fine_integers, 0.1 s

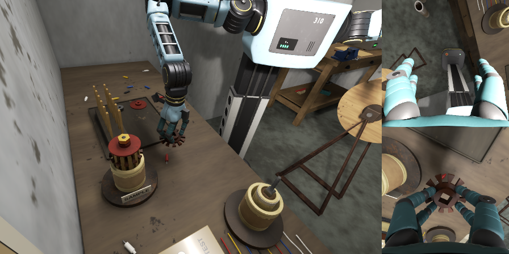R 329 -448 950, 0 0 -100, -79 62 0, 35, tips 17 -25 130, 19 26 132, -19 27 131, -19 -25 131. L 421 150 1259, 0 0 -100, 0 -100 0, 112, tips 19 66 131, 19 -66 131, -19 -66 131, -19 66 131. Base. Camera 819 -469 1390, -76 13 -63, 7 99 11
32929,-44841,95025,13702,-28230,46,3529,1677,-2501,13035,1857,2648,13152,-1857,2701,13116,-1857,-2483,13110,42108,14971,125872,31409,-2,76,11170,1857,6610,13104,1857,-6607,13105,-1857,-6607,13104,-1857,6613,13102,0,0,0

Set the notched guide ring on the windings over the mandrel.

37651,-39802,97738,14069,-28041,26,2044,1831,-1296,12690,1857,505,12471,-1857,651,12507,-1857,-459,12419,42129,14984,125863,31395,1,82,11170,1857,6610,13104,1857,-6607,13105,-1857,-6607,13104,-1857,6613,13101,-2,-3,-1
